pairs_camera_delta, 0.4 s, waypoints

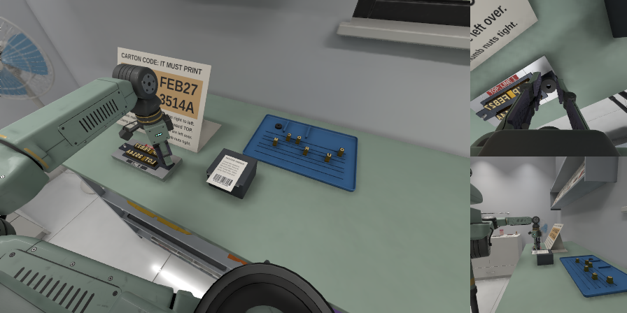R -221 0 600, 1 69 73, 54 61 -58, 27. Base. Head 21 46. Camera 1319, 0 -69 -73

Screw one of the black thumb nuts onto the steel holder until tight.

position x=-2 y=+2 z=+1 rotation rx=+0.0 ry=-0.5 rz=+0.1 grip=-8 | base forward=+0 left=+0 turn_left=+0.0
